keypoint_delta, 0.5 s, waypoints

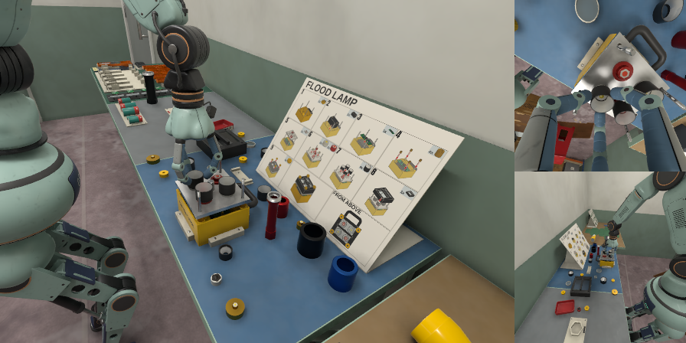R -121 342 521, 2 99 -10, 65 -9 -75, 33, tips 0 -23 146, 24 12 147, -21 12 146. Base. Camera 459, 3 53 84, 100 -5 0

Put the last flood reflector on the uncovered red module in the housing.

R531455517497502503514499495t500494501i502502500m496503500 B500500500
